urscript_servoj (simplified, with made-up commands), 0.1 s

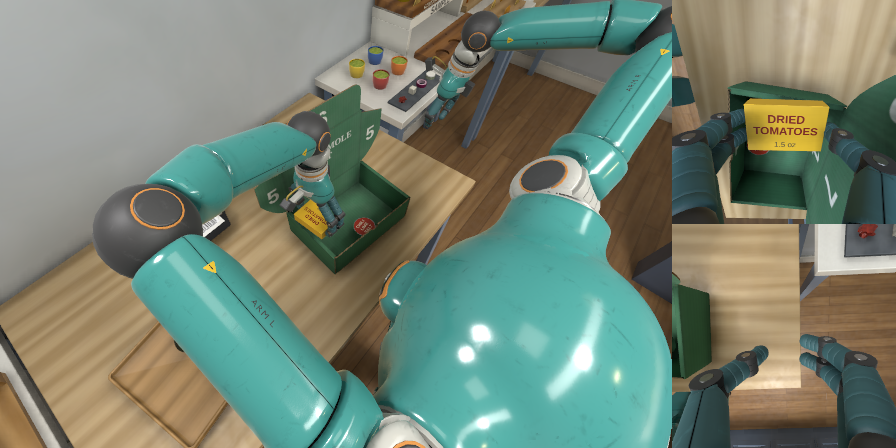R joints 69 123 -58 118 -71 66 -72, 378 -473 991, 19 0 -98, 1 -100 0, 34, tips 0 -26 145, 12 25 146, -12 25 147. L joints 132 32 -99 97 -65 68 82, 417 -52 960, 0 0 -100, 100 -2 0, 80, tips 0 51 145, 12 -47 147, -12 -46 147. Torso joints 442. Base. Camera 104 239 1564, 37 -42 -83, -76 -65 -1
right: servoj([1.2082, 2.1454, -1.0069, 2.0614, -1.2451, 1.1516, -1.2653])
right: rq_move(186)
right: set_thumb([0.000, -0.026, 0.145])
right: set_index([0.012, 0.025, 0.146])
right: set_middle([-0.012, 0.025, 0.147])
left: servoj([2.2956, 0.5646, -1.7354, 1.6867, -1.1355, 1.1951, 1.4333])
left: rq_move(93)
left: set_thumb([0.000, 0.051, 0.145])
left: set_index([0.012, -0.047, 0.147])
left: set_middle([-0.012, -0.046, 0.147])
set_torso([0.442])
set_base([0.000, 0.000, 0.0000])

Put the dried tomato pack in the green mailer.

right: servoj([1.2082, 2.1458, -1.0074, 2.0616, -1.2441, 1.1505, -1.2660])
left: servoj([2.2977, 0.4169, -1.6975, 1.5459, -1.1159, 1.2214, 1.4193])
left: rq_move(123)
left: set_thumb([0.000, 0.044, 0.145])
left: set_index([0.012, -0.042, 0.147])
left: set_middle([-0.012, -0.041, 0.147])
